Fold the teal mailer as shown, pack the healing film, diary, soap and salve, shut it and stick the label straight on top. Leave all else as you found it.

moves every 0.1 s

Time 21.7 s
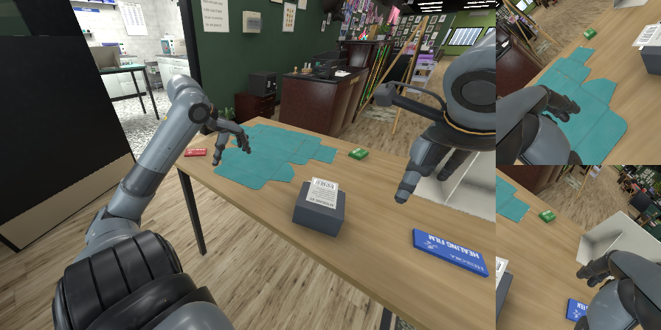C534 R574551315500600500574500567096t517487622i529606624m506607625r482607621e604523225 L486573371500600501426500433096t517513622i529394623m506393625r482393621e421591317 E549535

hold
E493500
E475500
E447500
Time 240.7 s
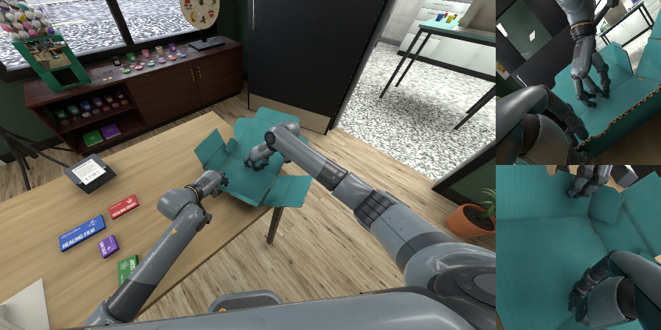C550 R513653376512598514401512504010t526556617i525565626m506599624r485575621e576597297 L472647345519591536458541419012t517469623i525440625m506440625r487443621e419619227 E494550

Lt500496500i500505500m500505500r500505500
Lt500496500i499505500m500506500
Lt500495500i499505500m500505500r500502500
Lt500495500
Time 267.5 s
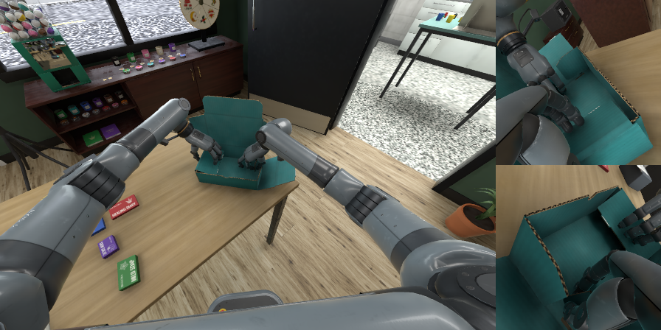C550 R509653377517597517402518496024t526544620i525559622m506611622r485575621e571596299 L455643376502600500401502512056t517489624i527418625m506415625r484419621e422576298 E494550

L500504501499499498500t500496500i500500499m500501500r500505500
L499504501500499498500t500496500i500499500m500499500r500505500
Lt500496500r500505500
L500503501499499499500t501494499i500504500m500502499r500501500
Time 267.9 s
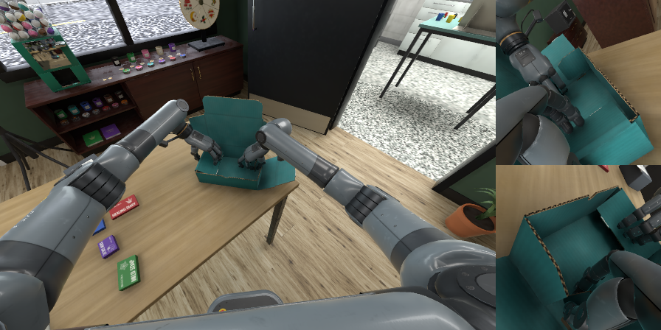C550 R509653377517597517402518496024t526544620i525559622m506611622r485575621e571596299 L455643376505600500401505511052t517486624i527418625m506416625r485423621e422577298 E494550

L500505501499499500500m500503500
L500506501500499502500i500505500m500503500r500501500
L500507500500498504500t500495500i500504500m500503500
L499509500500498505500
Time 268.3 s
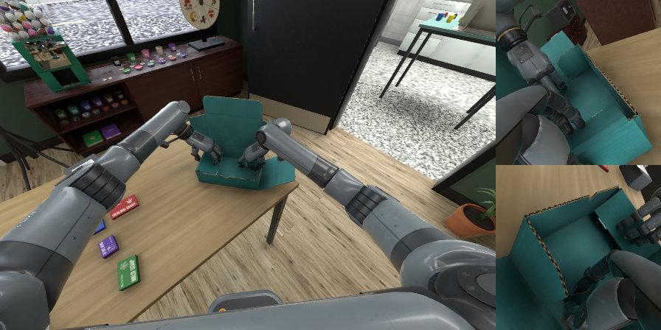C550 R509653377517597517402518496024t526544621i525559622m506611622r485575621e571596299 L455645376502600500400502509045t517483623i526423625m506419624r485423621e422577297 E494550

L499511501500499505500t500494500m500502500r500501500
L499512501501500504500i500502500m500502500
L499511501501500503500t501495500i500503500m500503500r500502500
L498510500500500502500t501494499i500504500
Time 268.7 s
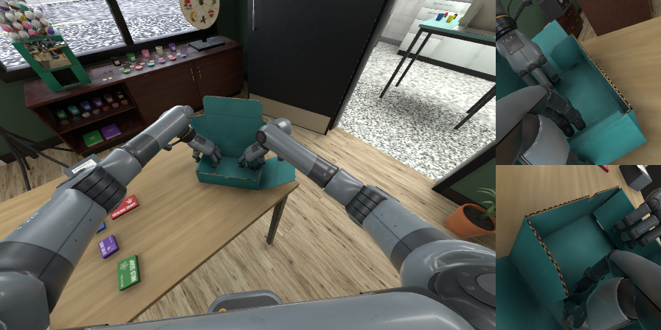C550 R509653377517597517402518496024t526544620i525559622m506611622r485575621e571596299 L454648375497600501400496508040t517480623i526425624m506422624r485424621e422578297 E494550

L497509501t501492499i500504500m500503500r500502500
L496507501t501491499i500505500m500503500r500502500
L497504502t500492499i500505500m500503500r500503500
L496503502500500499500t500491499i500506499m500504500r500502500
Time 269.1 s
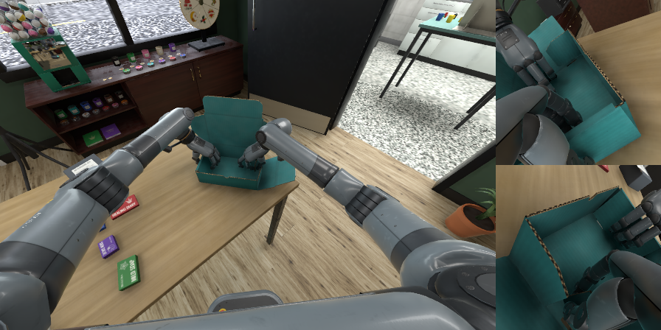C550 R509653377517597517402518496024t526544620i525559622m506611622r485575621e571596299 L453651375496600500400496508031t517474623i526429625m506426624r485426621e423579297 E494550

L497502502499500497500t500491498i500508498m500504499r500502500
L496502502499500496500t501490498i499508498m500504499r500502500
L496501502500500495500t501490497i499508498m500504499
L496501502500500495500t501490498i500507499r500502500
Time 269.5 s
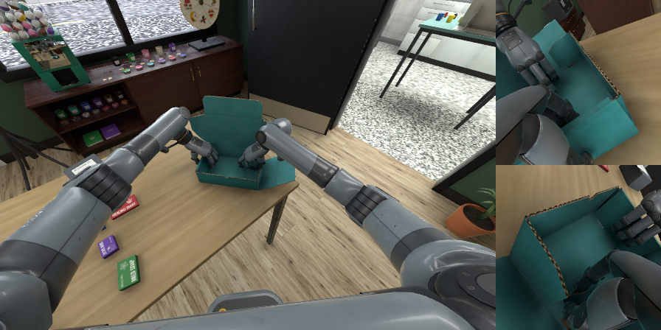C550 R509653377517597517402518496024t526544620i525559622m506611622r485575621e571596299 L452651376501600500400501508021t517469622i525433624m506430623r485429621e425578298 E494550

L496501502499500495500t500490498i500507499m500503500r500502500
L497501502499500495500t500490497i499509498m500504499r500502499
L495499505500500496500t500489497i499511497m500506499r500503499
L495499504500500496500t501488497i499512497e527484512
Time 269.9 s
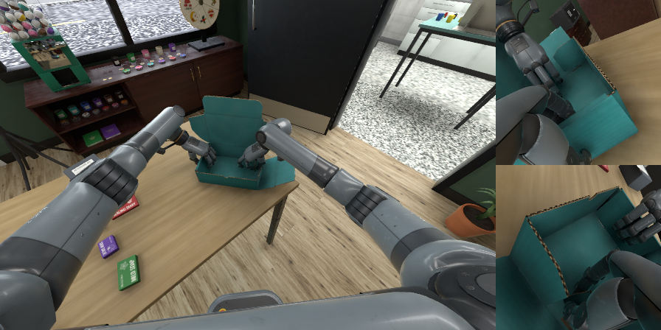C550 R509653377517597517402518496025t526544620i525559622m506612621r485575621e571596299 L451651376509600500401509508017t517466622i525434624m506432624r485430620e430575301 E494550

L498500500499500497500t501487496i499512497m500506499e521489508
Lt501485495i499512496m500506498e508496503
L500501499500500499500t502483494i499512496m500506498r500502500
Lt502482494i499512496
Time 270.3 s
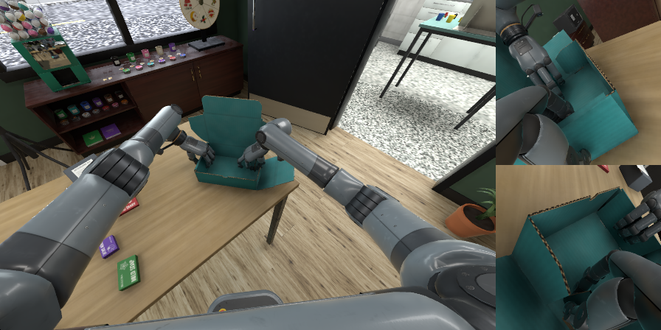C550 R508653376517597516402518496025t525545620i525559622m506613621r485575621e571596299 L450651375512599499401512508014t516466622i525437624m506434623r486432620e436572303 E494550

Lt502482493i499512496r500502500
Lt502481493i499512496m500505498r500502500
L501500501t503480492i499512496r500502500
Lt503479492i499512496m500505499r500502500e496504499
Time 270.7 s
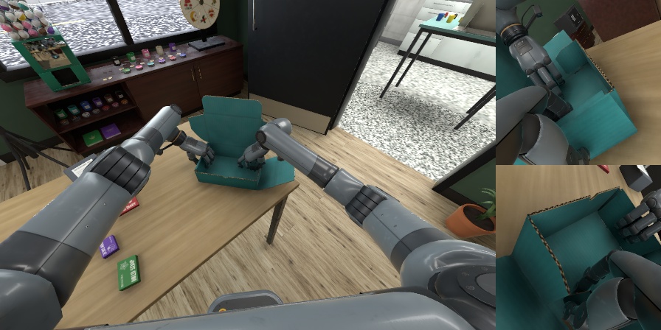C550 R509653376517597516402518496025t525544620i525559622m506613621r485575621e571596299 L450651375512599499401512507008t516463621i525440623m506437622r486435620e437571303 E494550

Lt503479492i499512496m500505499r500502500
Lt503478491i499512496m500505499r500502500
Lt503478491i499513496m500505499r500503500
Lt503477490i499514495m500506498
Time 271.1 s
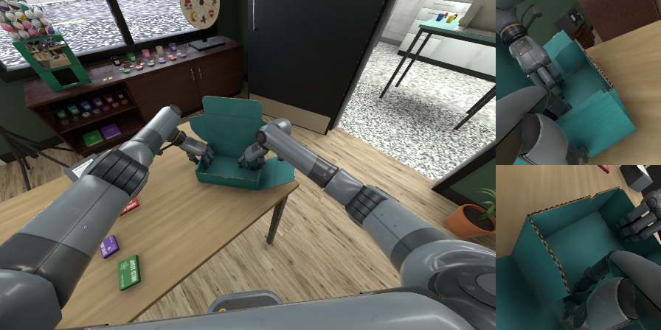C550 R509653376517597516402518496025t525544620i525559622m506613621r485575621e572596299 L450651375512599499401512508004t516462621i525442623m506440623r486437620e435572302 E494550

Lt503478491i499512495m500505498r500502499
Lt501490496i500505498m500502499r500501500
Lt500500499i500499500m500499500r500499500e491510496
Lt500501500i500498500m500498500r500498500
Lt500500499i500497500m500497500r500497500
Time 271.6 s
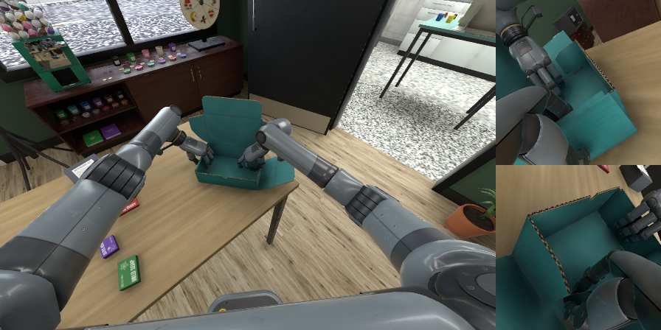C550 R509653376517597516402518496025t525544620i525559622m506613621r485575621e571596299 L450651375512599499401512508008t516465622i525441623m506439623r486437620e433575301 E494550

L502501502t500500499i500497500m500497500r500496500
Lt500501499i500496500m500496500r500495500
Lt500511501i501490501m500490501r499490500
Lt501519501i501486501m500486501r499488501
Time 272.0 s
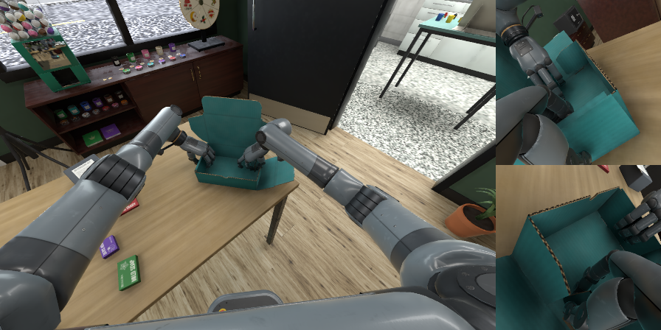C550 R509653376517597516402518496025t525545620i525559622m506614621r485575621e571596299 L451651375512599499401512508019t516470622i525435624m506433623r485430620e433575301 E494550

Lt501518501i501488501m500490501r499492501
Lt501508501m500495501
Li500497500
Lt500498500
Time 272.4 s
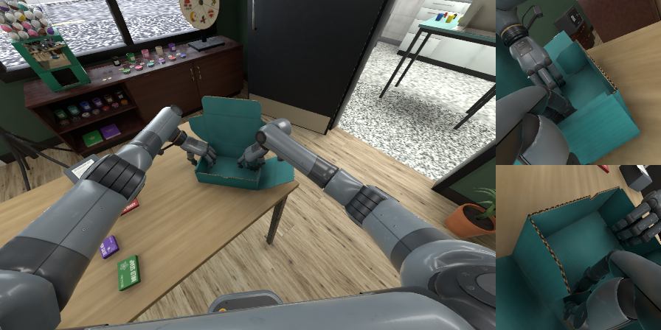C550 R508653376517597516402518496025t525545620i525559622m506614621r485575621e571596299 L451651375512599499401512508046t517485624i526423625m506423625r485422621e433575301 E494550

Le497501500
hold
L500501501
L501500502e506496503
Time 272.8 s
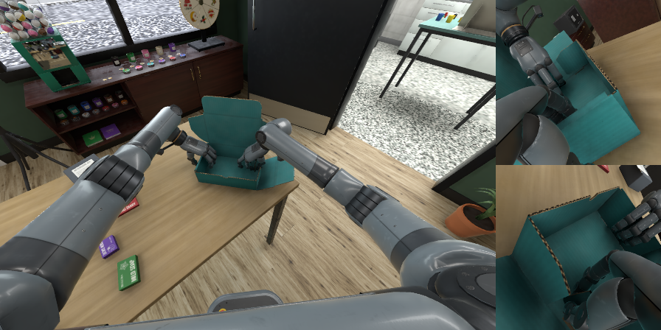C550 R509653376517597516402518496025t525545620i525559622m506614621r485575621e571596299 L451651376512599499401512508044t517484623i526423624m506423625r485422621e432575301 E494550

L500496503499500501500e493503496
L502490502500499502500e475516488
L500484500500498504500e470517484
L499474501500497505500e474510486
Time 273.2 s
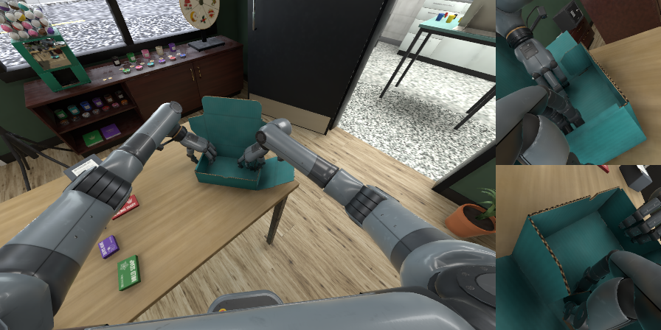C550 R509653376517597516402518496025t525544620i525559622m506613621r485575621e571596299 L451644376507600500400507506044t517484623i526423624m506423625r485422621e425579297 E494550

L500471501500495506500e475506489
L501473501500490506500
L501479499499484505500
L501487498499477503500
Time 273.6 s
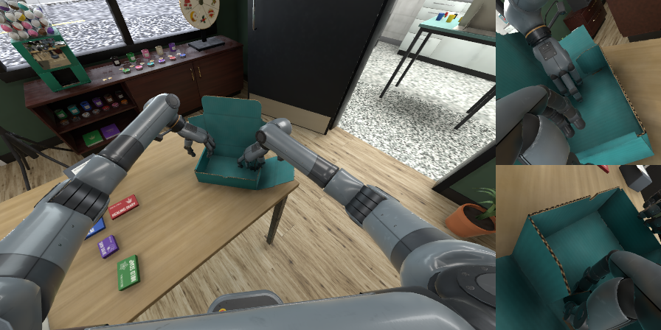C550 R508652376517597516402518496025t525545620i525559622m506614621r485575621e571596299 L450633376499600499401499486044t517484623i526423624m506423625r485422621e414582291 E494550

L500494497499471502500
L500497496499468501500
L501497496498467501500
L501498497498467501500
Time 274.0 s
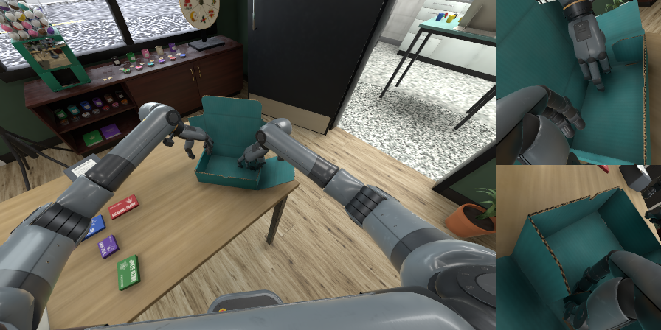C550 R509652376517597516402518496025t525545620i525559622m506613621r485575621e571596299 L451630374497600496419495442044t517484623i526423624m506423625r485422621e406588281 E494550

L500498497499467502500
L500498497499467502500
L500500497499468501500
L500504498499472501500
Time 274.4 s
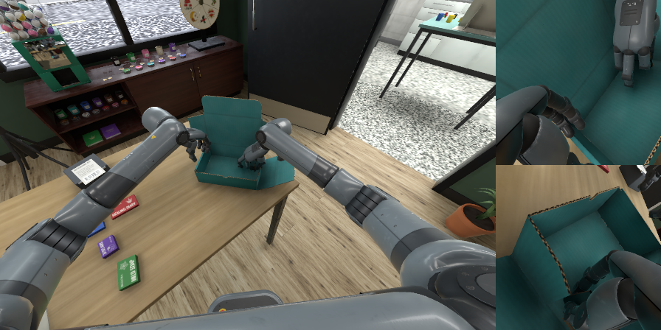C550 R509652376517597516402518496025t525545620i525559622m506614621r485575621e571596299 L450630372497600493451493413044t517484623i526423624m506423625r485422621e403593275 E494550

L500509499499477501500
L501516500499482501500
L500518501500488500500
L500516501500492500500
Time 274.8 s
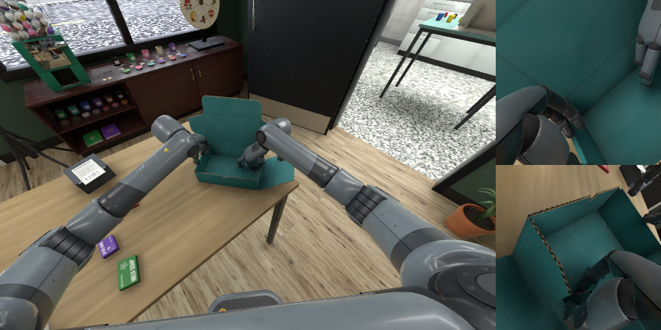C550 R508652376517597516402518496025t525545620i525559622m506614621r485575621e571596299 L451635372499600492478492403044t517484623i526423624m506424624r485422621e406597273 E494550

L498514500499495500500
L497513500m500497501
L497512499m500497502
L497512499m500496503
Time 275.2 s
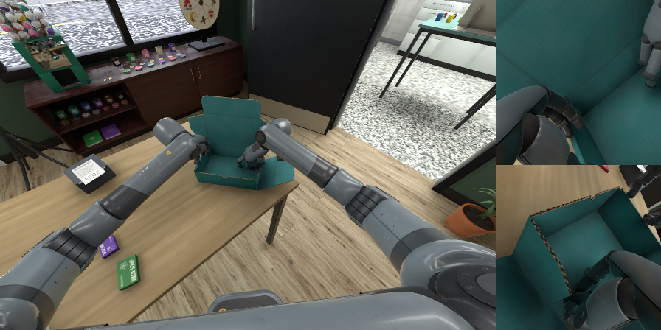C550 R508652377517597517402518496026t525545620i525559622m506614621r485575621e571596299 L451635372499600494481494402043t517484623i526423624m506425622r485422621e407598272 E494550

Lm500495503
Lm500495504
Lm500494504
Lm500493504
Lm500493504
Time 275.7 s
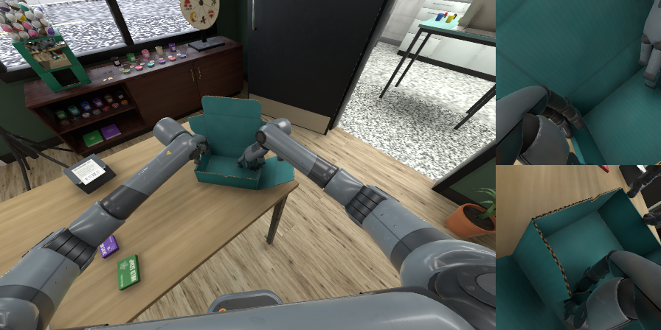C550 R508652377517597517402518496026t525545620i525559622m506614621r485575621e571596299 L451635372499600494481494402043t517484623i526423624m506425623r485422621e407598273 E494550

R498507500t501509496i499493498m500496502 Lm500492505
Rt500501500i500499500m500499500
R499506500t500499500i500501500m500501500r500501500 Lm500491504
R499504500t499499500i500502500r500502500 Lm500490504
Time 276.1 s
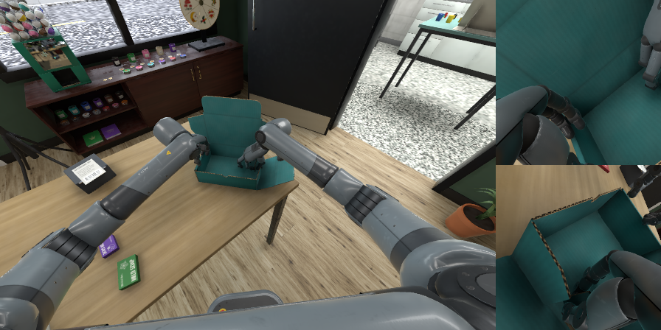C550 R508652377517597516402518496028t526543621i525560623m506614621r485575621e571596300 L451635372499600494481494402043t517484623i526423624m506425624r485422621e407598272 E494550

R499502500t499499500i500502500r500503500
R499501500 Lm500489504
R498499501r500501500 Lm500488504
R498497501t499500499
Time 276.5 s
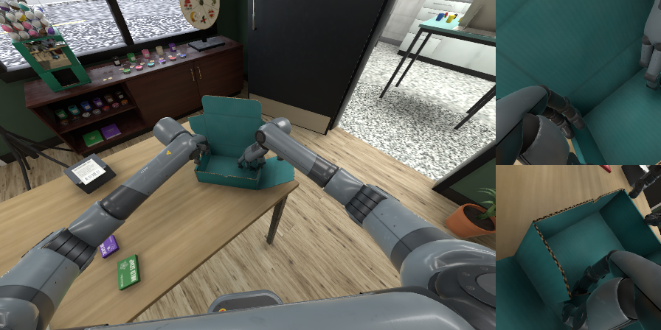C550 R509652376518597516402519495031t526541621i525562623m506615621r485577621e571596300 L451635372499600494481494402043t517484623i526423624m506425624r485422621e407598272 E494550

R498491501 Lm500487504
R499484501
R499477500 Lm500486504
R499472498500501500500t500501500m500498500
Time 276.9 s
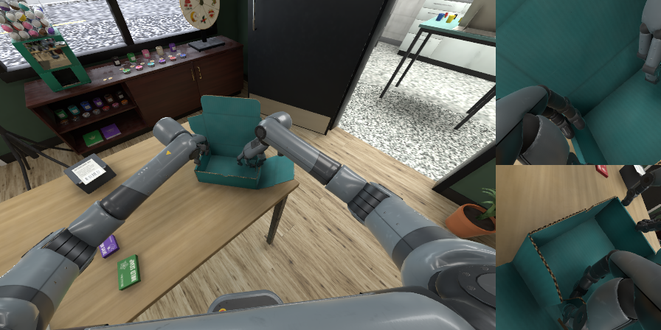C550 R508646376519597516402520495031t525541620i525562623m506615621r485577621e573594300 L451635372499600494481494402043t517484623i526423624m506425624r485422621e407598272 E494550

R499471498500504501500m500497500 Lm500485503
R501475498502508504500m500496500
R504483499504514507500t497491502i501507501m500493502 Lm500484503
R507491500506520510500t495481503i501512502m500490503 Lm500484504
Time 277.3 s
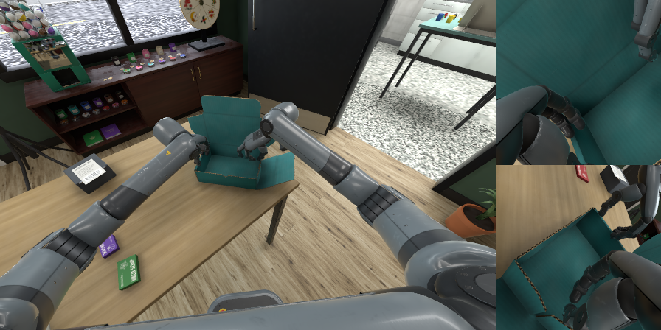C550 R509634374516597517401516504029t525542621i525562623m506611621r485577621e578595297 L451635372499600494481494402044t517484623i526423624m506424624r485422621e407598272 E494550

R508496500508524512500t494479503i501512502m500490503 Lm500484504
R507498499509526513500t495484501m500491501
R507498499509526514500i500504500m500493500 Lm500483504
R507498499509526514500t498496500m500494500
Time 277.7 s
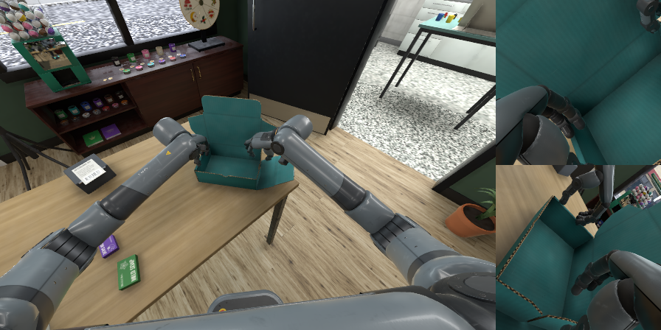C550 R513631373504596526411492544051t518519623i526576625m506598624r485577621e584605283 L451635372499600494481494402044t517484623i526423624m506424624r485422621e407598272 E494550

R507498500509526513500t499498500m500495501
R507498500509526513500m500495501 Lm500482503
R507498500509527513500m500496500
R506498500509527513500m500496500
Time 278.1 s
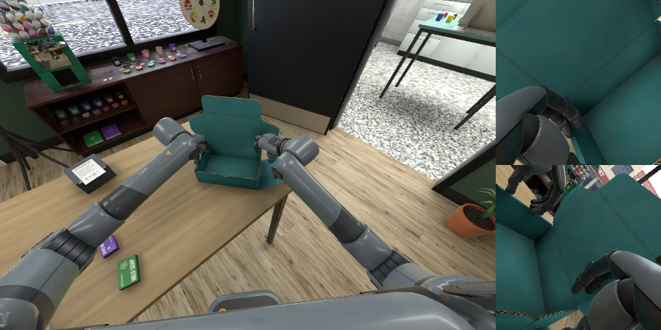C550 R517629372498592538438469572051t517517623i526577625m506592625r485577621e579616266 L451635372499600494481494402044t517484623i526423624m506424624r485422621e407598272 E494550

R506498500509527513500m500496500
R507499500509527512500m500495500e461515463 Lm500481503
R507500502509526512500m500495500e471508473
R507500505509524511500m500495500e478504482
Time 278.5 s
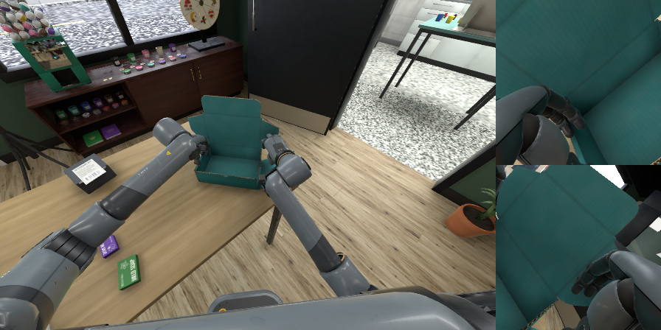C550 R520627371498586551478450584048t517517623i526577625m506586625r485577621e564622251 L451635372499600494481494402044t517484623i526423624m506423624r485422621e407598272 E494550

R505502505507518508500m500496500e484503490
R501503504503508504500m500496500e491501496 Lm500481504
Rm500496500e497500499
Rm500496500
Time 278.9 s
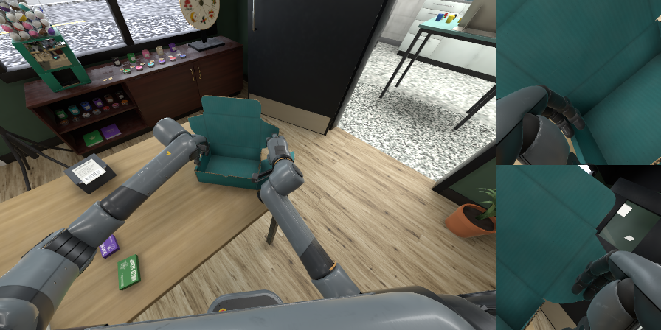C550 R522627372500583556496444583046t517517623i526577625m506581625r485577621e560623248 L451635372499600494481494402044t517484623i526423624m506423624r485422621e407598272 E494550

Rm500496500
hold
R499502504m500499500
R498503505
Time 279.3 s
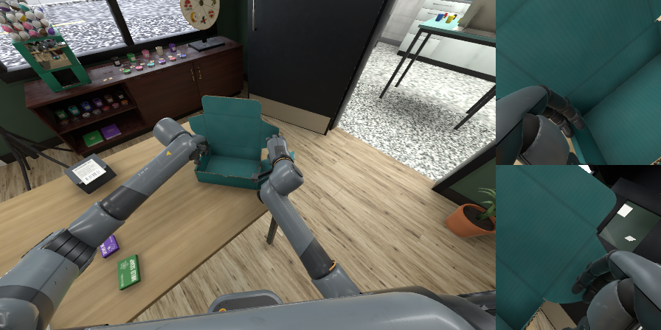C550 R522627372500583556495444583044t517517623i526577625m506577625r485577621e560623248 L451635372499600494481494402044t517484623i526423624m506423624r485422621e407599272 E494550

R499504506500501500500 Lm500480503
hold
R499502504
hold
hold
